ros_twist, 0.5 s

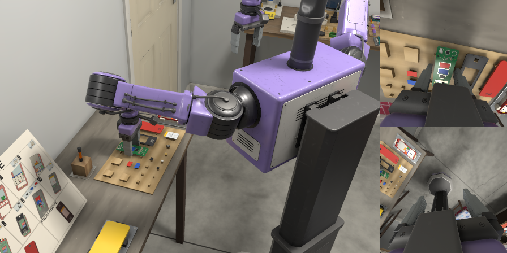R 401 -138 357, 0 0 -100, 0 -100 0, 94. L 484 297 26, 0 0 -100, 61 -79 0, 55. Base. Camera -523 771 962, 64 -47 -61, -57 -82 3

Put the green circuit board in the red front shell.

right_twist: {linear: {x: 0.000, y: 0.000, z: 0.000}, angular: {x: 0.00, y: 0.00, z: 0.00}}
right_gripper: {position: 0.094}
left_twist: {linear: {x: 0.000, y: 0.000, z: 0.000}, angular: {x: 0.00, y: 0.00, z: 0.00}}
left_gripper: {position: 0.048}
cmd_vel: {linear: {x: 0.000, y: 0.000}, angular: {z: 0.000}}
